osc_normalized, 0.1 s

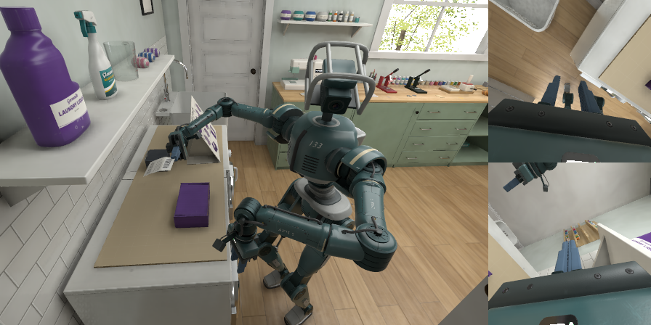R 572 -179 1171, 40 91 8, 11 -13 99, 0. L 504 210 995, 11 -1 -99, -5 -100 1, 36. Base. Camera 729 613 1671, -41 -72 -55, -88 47 4

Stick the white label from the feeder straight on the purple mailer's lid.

[0.019, 0.057, -0.001, -0.001, 0.000, 0.025, 1.00, 0.000, 0.000, 0.000, 0.000, 0.000, 0.000, 0.34, 0.003, 0.006, -0.027]
